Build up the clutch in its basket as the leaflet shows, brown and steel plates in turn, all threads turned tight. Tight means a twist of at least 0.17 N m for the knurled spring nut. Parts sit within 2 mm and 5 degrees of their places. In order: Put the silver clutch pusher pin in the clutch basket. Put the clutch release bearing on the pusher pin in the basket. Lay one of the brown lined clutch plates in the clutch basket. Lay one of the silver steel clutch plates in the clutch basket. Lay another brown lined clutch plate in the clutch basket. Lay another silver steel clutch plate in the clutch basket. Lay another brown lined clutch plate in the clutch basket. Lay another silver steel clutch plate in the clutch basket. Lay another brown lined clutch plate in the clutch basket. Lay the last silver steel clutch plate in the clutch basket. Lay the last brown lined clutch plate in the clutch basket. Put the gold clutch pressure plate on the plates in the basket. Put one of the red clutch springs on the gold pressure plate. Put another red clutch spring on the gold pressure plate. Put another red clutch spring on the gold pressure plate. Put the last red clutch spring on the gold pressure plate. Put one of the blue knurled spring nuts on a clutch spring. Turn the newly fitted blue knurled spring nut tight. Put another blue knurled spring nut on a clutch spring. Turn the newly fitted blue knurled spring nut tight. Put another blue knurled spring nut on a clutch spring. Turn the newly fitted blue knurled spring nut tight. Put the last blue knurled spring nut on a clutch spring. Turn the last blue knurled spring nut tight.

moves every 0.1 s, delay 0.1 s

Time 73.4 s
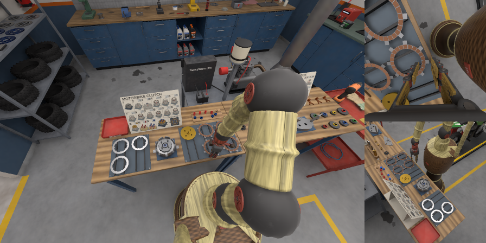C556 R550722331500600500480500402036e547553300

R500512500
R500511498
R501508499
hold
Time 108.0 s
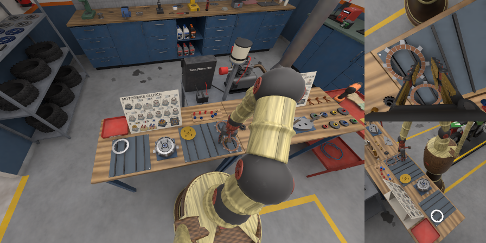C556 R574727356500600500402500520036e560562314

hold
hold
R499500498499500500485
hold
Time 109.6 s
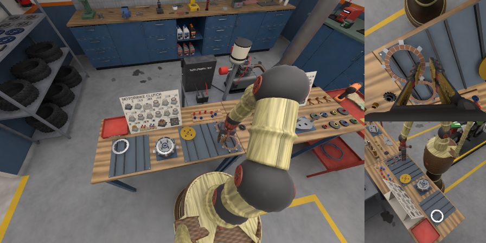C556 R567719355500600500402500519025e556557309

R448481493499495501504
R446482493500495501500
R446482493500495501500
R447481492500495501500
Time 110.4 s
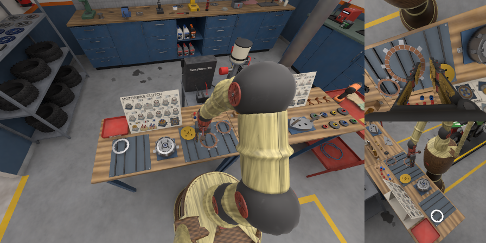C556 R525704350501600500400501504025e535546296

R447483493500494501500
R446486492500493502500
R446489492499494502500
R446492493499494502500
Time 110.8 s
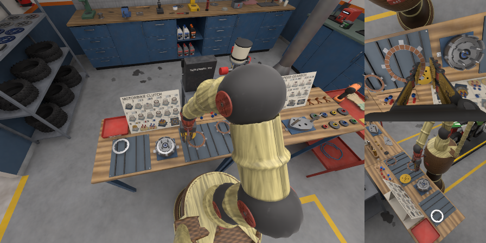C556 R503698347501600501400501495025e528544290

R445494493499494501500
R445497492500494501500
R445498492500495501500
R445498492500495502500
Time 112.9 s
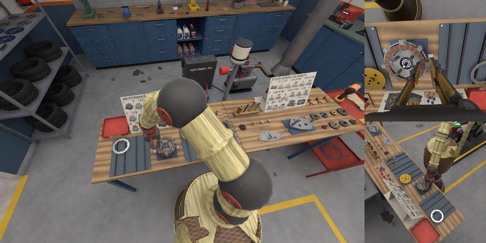C556 R454710341500600500402500480025e499556297

R502501499
R502504499500501500500
R502506499
R501505500
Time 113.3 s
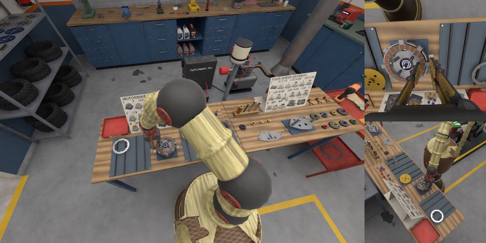C556 R454711341500600500402500481025e499556297

R501502500
R501500499
hold
hold
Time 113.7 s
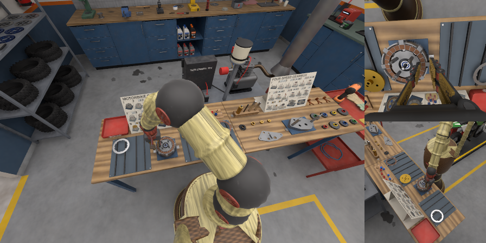C556 R454713340500600500402500481025e498557298

R501498499500500500510
R501498499500500500508
hold
hold
hold
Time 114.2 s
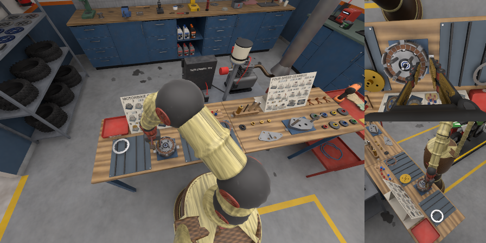C556 R454713340500600500402500481030e498557298

hold
hold
hold
R501489500500500500540
R500478500500500500540
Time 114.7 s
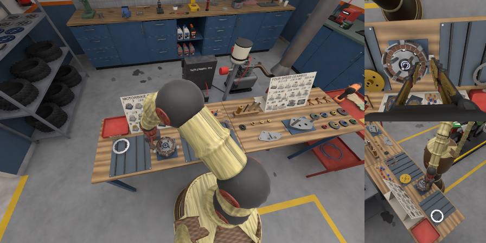C556 R454713340500600500402500481034e498557298

R495464500500500501540
R488459499500500500540
R471466502500500500540
R456482504499500500540
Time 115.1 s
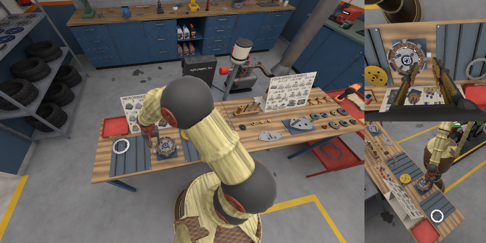C556 R451701341500600500402500481045e502552293

R446494506499499500540
R445498507500500500540
R446499506500500500540
R448500504500500501540
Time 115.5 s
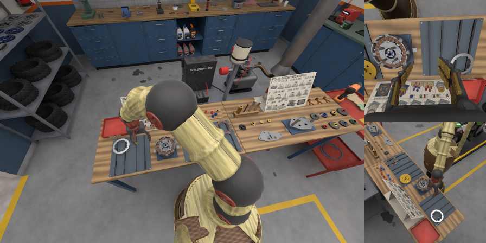C556 R431697343501600500402501481080e492556295

R449505504500500501540
R450512505500500501534
R453521505
R456528505
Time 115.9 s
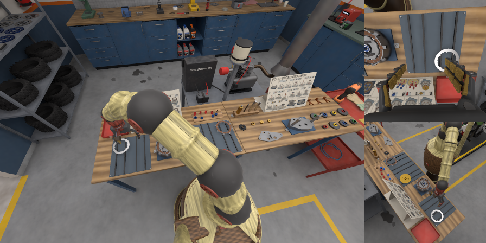C556 R410699346501600499402501481116e478566298

R460534504501499502500
R464537503
R471535503
R476531502
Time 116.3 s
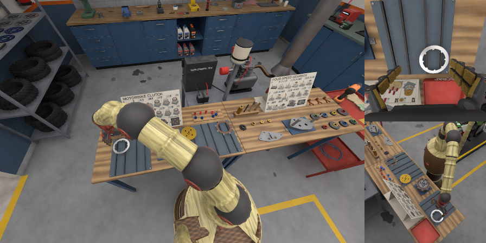C556 R393713348501600499402501480132e466582302

R486523501
R496517500
R501507500
hold
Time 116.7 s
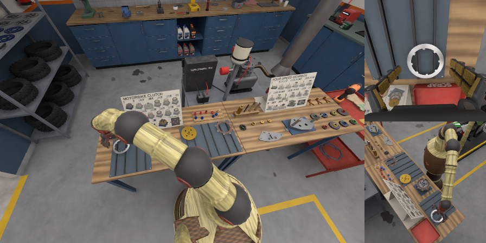C556 R386724348501600500402501480132e460593304

hold
R502504500
R501510500
R501514499
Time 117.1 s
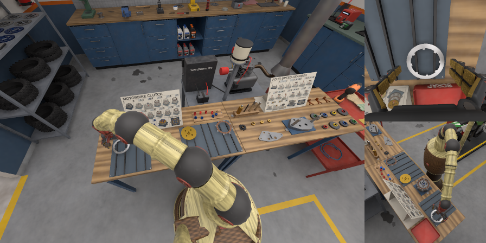C556 R385725349500600500402500480132e459594304

R500512499
R502510499
R502507499
hold
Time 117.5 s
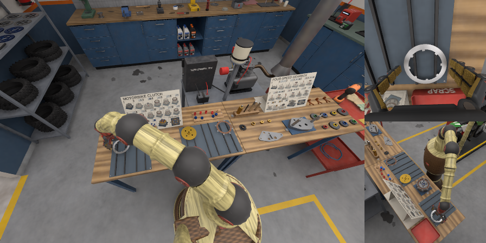C556 R386732348500600500402500480132e458598305

hold
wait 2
R501498499500500500485
hold
hold
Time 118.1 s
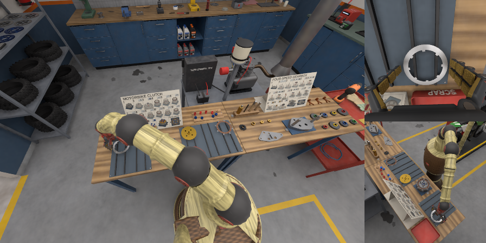C556 R386733349500600500402500480132e458598305

hold
hold
hold
hold
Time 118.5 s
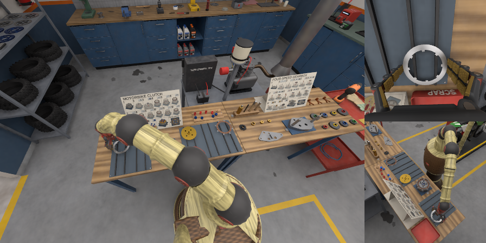C556 R385733348500600500402500480121e458598305

hold
R502497499500500500495
R502489499
R504479499
R515469499
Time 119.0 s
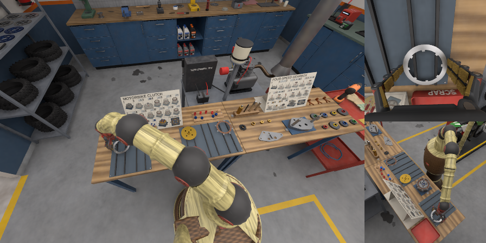C556 R386732348500600500402500480121e459598305

R529465498500501500500
R542467497
R548472496
R551476496499501499500
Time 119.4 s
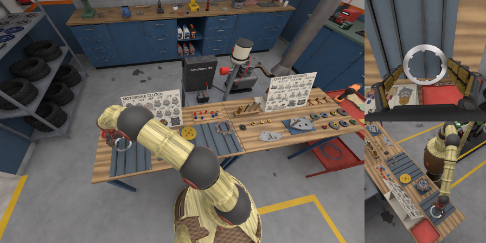C556 R396719348499600500402499481120e467583303

R551476497
R551477497500502499500
R551477496
R552478496500502498500
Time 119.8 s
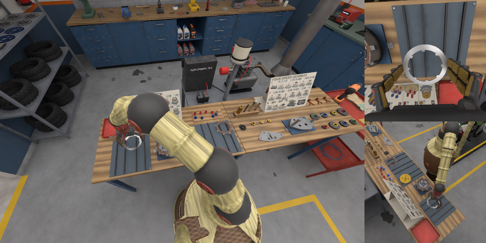C556 R416710347499600500402499482120e480569301

R553479496
R554483497
R555486497500501499500
R556491496500502499500
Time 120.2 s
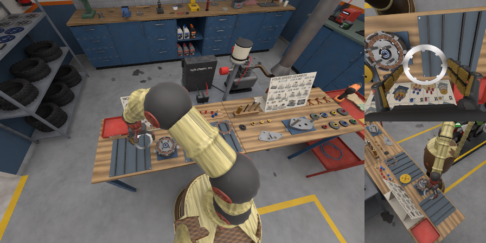C556 R437703345499600500401499484120e493557297

R556495496
R554501496500501499500
R551509497500501499500
R537521497
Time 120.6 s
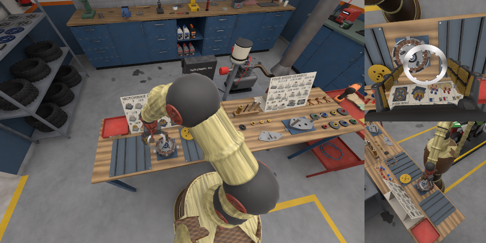C556 R459701344499600500401499486120e505551294

R521528499
R509527499
R503519500
R502508499
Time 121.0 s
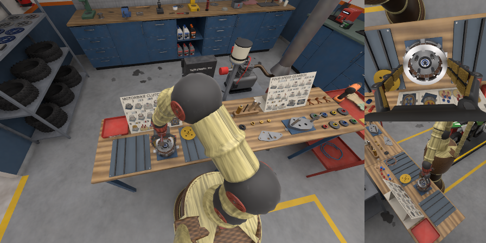C556 R469711344500600500401500487120e506554298

hold
hold
R501498499
hold
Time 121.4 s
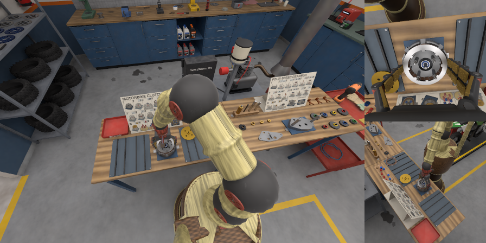C556 R469714343500600500401500486120e505556299

hold
hold
R501499499
hold
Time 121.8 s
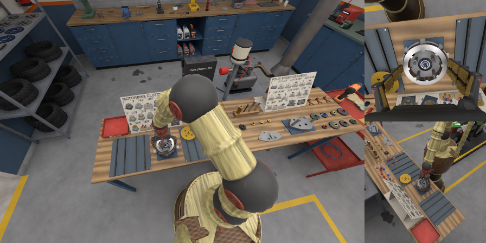C556 R469714343500600500401500486120e505556299

hold
hold
R500500499
R500501499
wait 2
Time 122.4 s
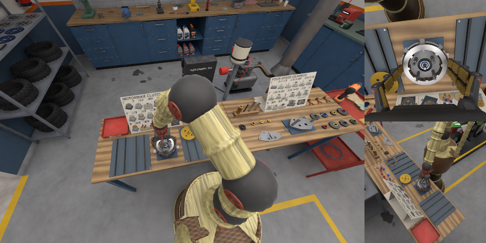C556 R469715343500600500401500487120e505556300

hold
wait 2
R503498499
hold
hold
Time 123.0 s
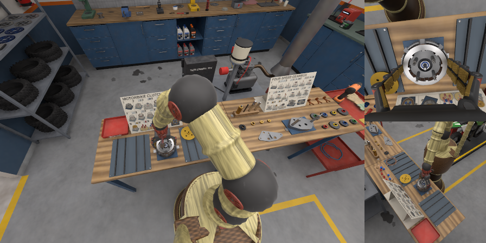C556 R469715343500600500401500487120e505556300

hold
R501498499500500500511
hold
hold
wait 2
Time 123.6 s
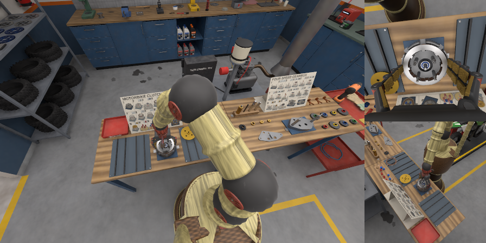C556 R469715343500600500401500487122e505556300

hold
hold
R501499499
hold
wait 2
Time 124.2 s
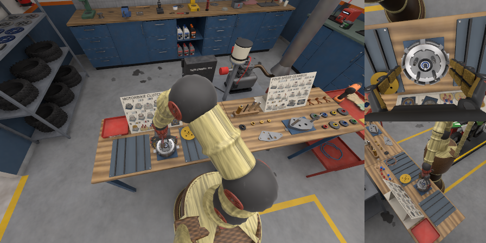C556 R469715343500600500401500487131e505556300

R501489499500500500460
R502477500500500500460
R505462501500500500460
R511456503
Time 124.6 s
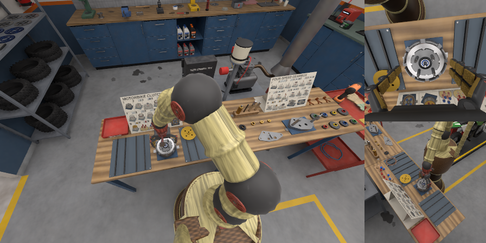C556 R469709343500600500401500486131e507554298

R525463511500501500500
R540477519499502500460
R549491524499504499460
R551498525500504499460
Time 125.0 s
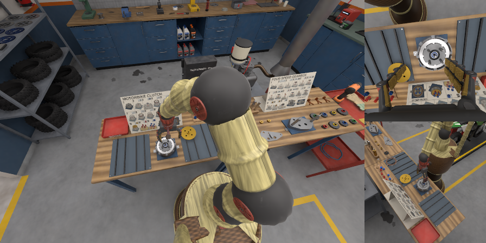C556 R480696349499600500401499488106e516546293

R551502524500505499460
R552504524500505499460
R552507524500505499460
R551509524501505499462
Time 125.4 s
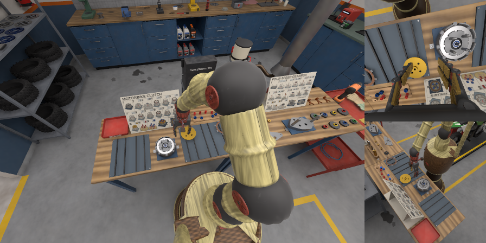C556 R501698359499600499400499495069e524547297

R550511524501506499500
R550512523501506498500
R551514522500506498500
R551514524501506499500
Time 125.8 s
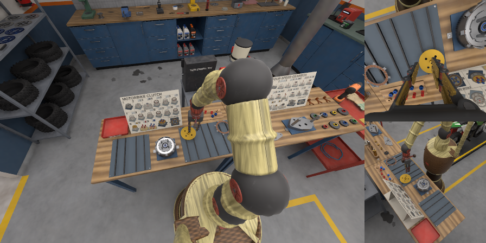C556 R520703369499600499400499503036e531550305

R551514523501505499500
R551514523501505499500
R550513523500505499500
R550514523500505499500
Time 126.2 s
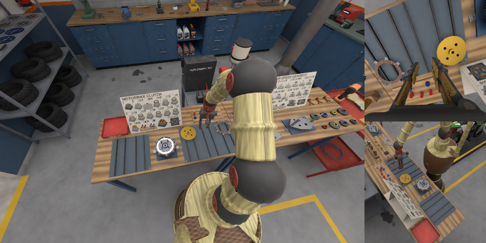C556 R540709379499600499401499511036e540555314

R550514524501505499500
R549514523501505499500
R544512520501504499500
R536512516501503499500
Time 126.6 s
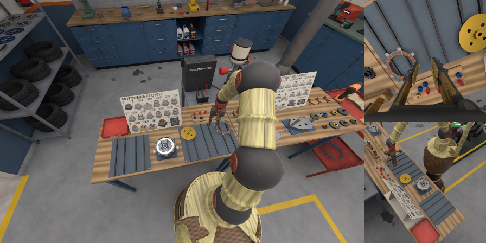C556 R559715388499600499402499518036e550562322

R522513510
R509514503
R501509500
R499503499500501499500
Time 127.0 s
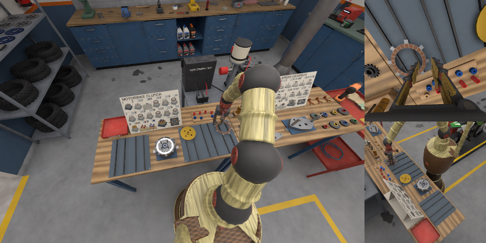C556 R567721392499600500402499520036e555568327

hold
hold
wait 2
R498498498
hold
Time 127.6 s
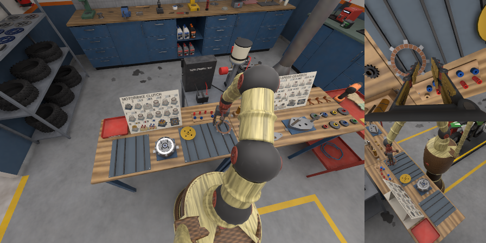C556 R567721392500600499402500520036e555569328

hold
hold
R499504499
R498510499
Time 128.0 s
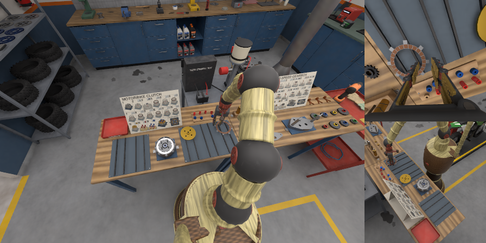C556 R567721392500600500402500520036e555569328

R498514499
R499512499
R500509499
R500507499
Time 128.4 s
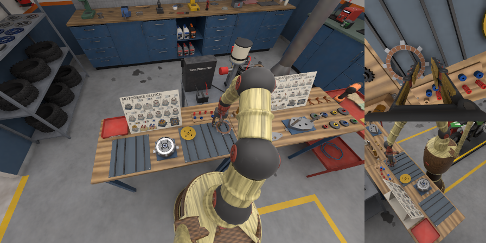C556 R567727392500600499402500520036e556572330

hold
hold
hold
R499500499500500500484
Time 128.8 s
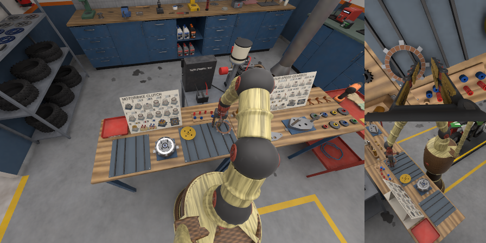C556 R567728392500600500402500520036e556574332

hold
hold
hold
hold
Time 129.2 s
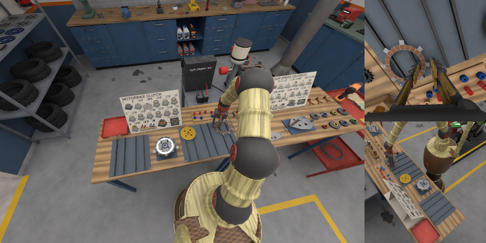C556 R567728392500600499402500520028e555574332

R499500498
hold
R499500498500500500492
R499495498
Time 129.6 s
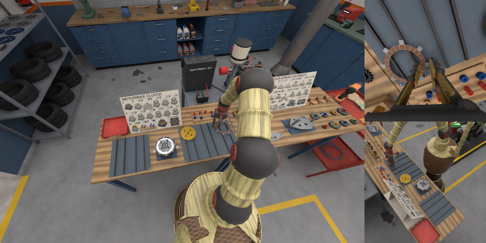C556 R567728392500600499402500520025e556574332

R498485498
R491475495501499500500
R477469488501498500500
R463470481500497500500
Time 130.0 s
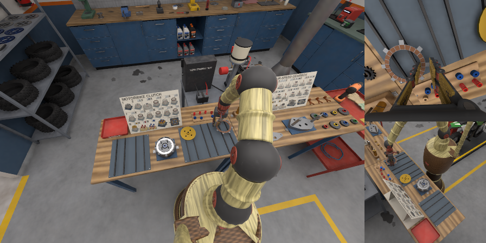C556 R564722391500600500402500519025e554570328

R455475478499496500504
R451481477499496501500
R450483477499496501500
R450482476499495501500
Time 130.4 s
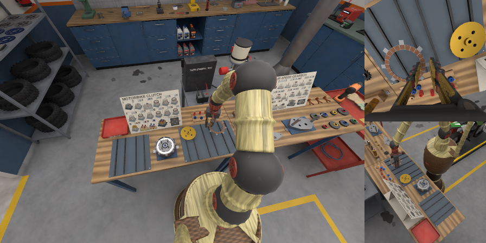C556 R546713383500600501401500514025e545560320

R450482476499494501500
R450482476500494501500
R451482476500494501500
R451482476499494501500
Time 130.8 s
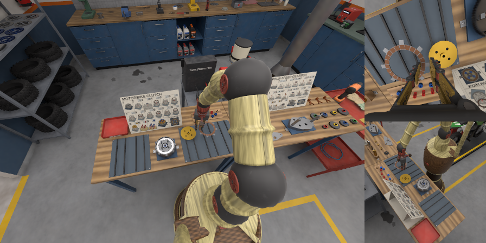C556 R526706373501600501400501506025e535554311

R451482476499494501500
R450483477499494501500
R450486476499494501500
R450488476499494501500
